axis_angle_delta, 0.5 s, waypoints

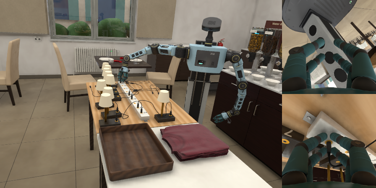R 56 -776 856, 34 -11 -93, 39 92 3, 4, tips 19 -11 132, 19 10 131, -19 11 132, -19 -12 132. L -27 223 508, -10 -77 -64, 66 -53 53, 17, tips 19 17 131, 19 -17 131, -19 -16 131, -19 17 131. Base. Camera 1959 -325 1465, -93 -12 -36, -15 99 7

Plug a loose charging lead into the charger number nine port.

right position: -0.1 0.0 -0.2; rotation: -0.66 -0.75 -0.05 0.1; gripper: 3.9; thumb: 0.0 -1.7 0.0; index: 0.0 1.8 0.1; middle: 0.0 -0.6 -1.0; ring: 0.0 0.6 -1.0
left gripper: 1.8; thumb: 0.0 0.0 -0.1; index: 0.0 -0.1 -0.1; middle: 0.0 0.0 0.0; ring: 0.0 0.0 0.0
base: 0.0 0.0 0.0
